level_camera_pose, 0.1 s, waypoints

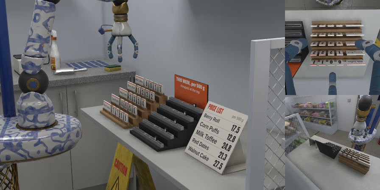R -94 281 1856, 0 100 1, 8 -1 100, 106, tips 0 -64 147, 51 30 147, -51 30 147. Base. Camera 571, -1 24 97, 100 2 0
R477570714500600501508499600106t500500500i500500500m500500500 B500500500

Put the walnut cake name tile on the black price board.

R476573720501600501529498596075t500513500i484490500m516490500 B500499500
